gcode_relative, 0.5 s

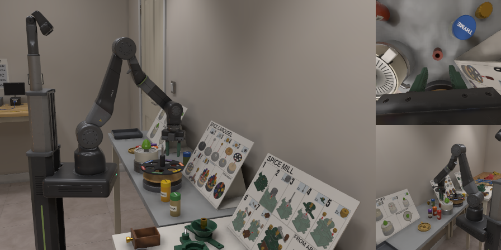R 457 63 98, -1 0 -100, 97 -22 -1, 44. Camera 474 -1651 641, 3 97 -22, 100 -3 2

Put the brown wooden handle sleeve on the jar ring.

G91 G1 X4.5 Y16.5 Z-24.7
